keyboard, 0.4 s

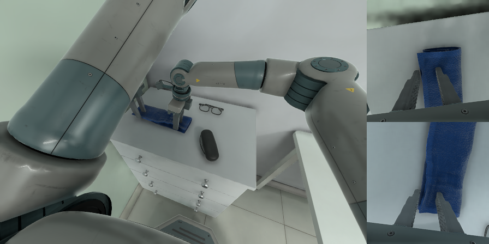R -27 472 428, -10 99 5, 37 -1 93, 36. L -217 472 503, 5 100 7, 34 -8 94, 36. Base. Camera 1352, 0 73 68, 100 0 0

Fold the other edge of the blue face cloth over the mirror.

R> a2 r14 s6 L> a2 r15 s7
